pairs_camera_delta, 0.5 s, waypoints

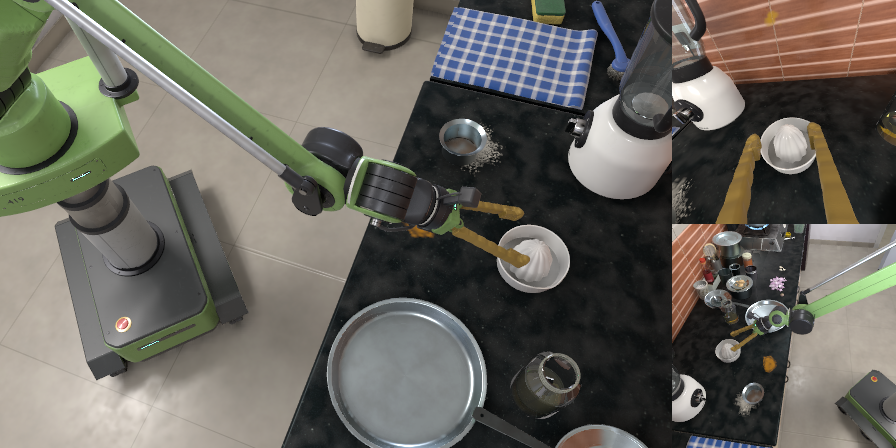R 299 21 915, 88 27 39, -5 87 -48, 71. Camera 1768, -6 -48 -87

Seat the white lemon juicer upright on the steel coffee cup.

position x=+44 y=+30 z=+42
